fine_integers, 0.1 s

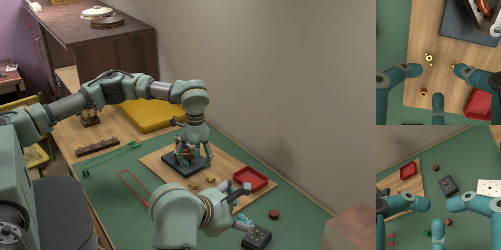R 519 -271 228, 71 34 -62, -33 -61 -72, 24, tips 0 -20 133, 17 10 132, -17 10 132. L 591 92 110, 0 1 -100, 55 84 1, 47, tips 0 32 147, 28 -16 146, -27 -16 147. Base. Camera 201 -777 804, 34 79 -51, 91 -41 -4
51897,-27102,22822,-22217,8244,-8086,2360,0,-1997,13280,1715,976,13221,-1712,974,13220,59107,9250,11032,-8969,-30049,-141,4744,0,3172,14674,2768,-1618,14631,-2704,-1592,14683,0,0,0

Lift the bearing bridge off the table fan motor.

51901,-27042,22833,-22212,8232,-8112,2409,0,-1949,13286,1743,985,13236,-1740,983,13236,59971,15585,14274,-14689,-27722,29,4771,0,3183,14673,2773,-1630,14626,-2738,-1602,14691,0,-4,1
